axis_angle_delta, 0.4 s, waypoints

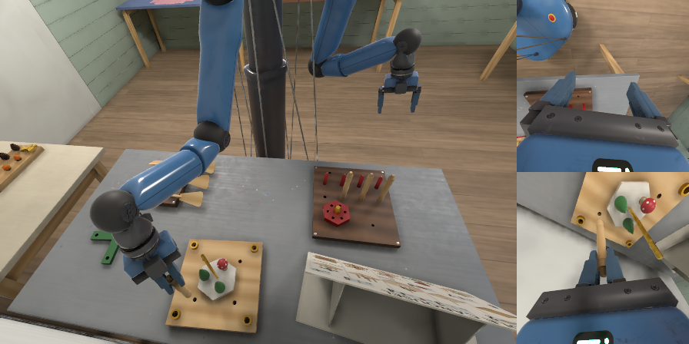R 457 -606 167, 34 4 -94, -9 100 1, 17. L 310 287 173, 19 6 -98, 73 66 18, 94. Base. Camera 717 -487 721, -59 28 -76, 51 86 -8

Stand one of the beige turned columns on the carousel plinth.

right position: 0.0 0.2 -3.6; rotation: -0.93 -0.12 -0.35 0.4; gripper: 0.0
left position: 0.0 0.1 0.0
base: 0.0 0.0 0.0
